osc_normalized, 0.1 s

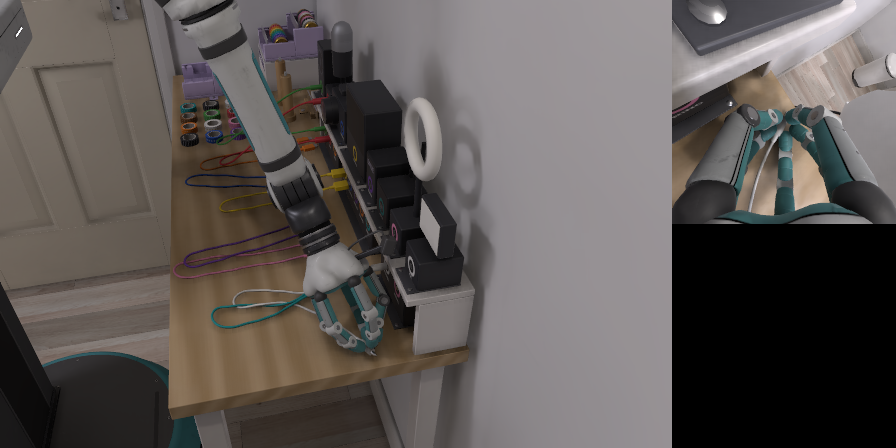R 628 -325 22, 27 -60 -75, -96 -19 -20, 16, tips 0 -16 147, 15 -5 146, 9 12 146, -8 15 147, -15 -7 146. Base. Camera 470 -896 682, 16 78 -60, 97 -22 -2

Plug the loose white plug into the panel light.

[0.000, 0.000, 0.003, 0.000, 0.000, 0.000, 0.74, 0.000, -0.012, -0.001, 0.009, -0.006, -0.002, 0.009, 0.009, -0.003, -0.007, 0.007, 0.002, -0.016, 0.005, 0.002, 0.000, 0.000, 0.000]
